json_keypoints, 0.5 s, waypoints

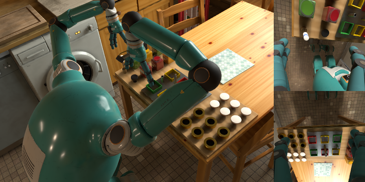R 301 -39 1062, 0 0 -100, 0 100 0, 126, tips 0 -75 146, 12 74 147, -12 74 147. L 422 290 950, 0 -29 -96, 15 -95 29, 126, tips 0 75 145, 12 -74 147, -12 -74 147. Base. Camera -91 -668 1747, 35 60 -73, 79 -60 -11
{"right": {"points": [301.1, -38.6, 1181.8, 301.3, -111.7, 1061.9, 301.2, 34.4, 1061.8], "thumb": [0.0, -74.9, 145.6], "index": [11.5, 73.6, 146.7], "middle": [-11.5, 73.6, 146.7]}, "left": {"points": [422.7, 324.5, 1064.7, 433.7, 220.6, 970.9, 411.2, 358.7, 928.9], "thumb": [0.0, 75.1, 145.4], "index": [11.5, -74.1, 146.5], "middle": [-11.5, -74.1, 146.5]}, "base": [0.0, 0.0, 0.000]}

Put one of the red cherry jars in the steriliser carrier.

{"right": {"points": [301.3, -38.8, 1181.9, 301.4, -111.8, 1061.9, 301.3, 34.3, 1061.9]}, "left": {"points": [492.5, 230.8, 1068.0, 488.7, 145.8, 956.2, 486.2, 291.1, 941.3]}, "base": [-0.2, 0.1, 0.000]}
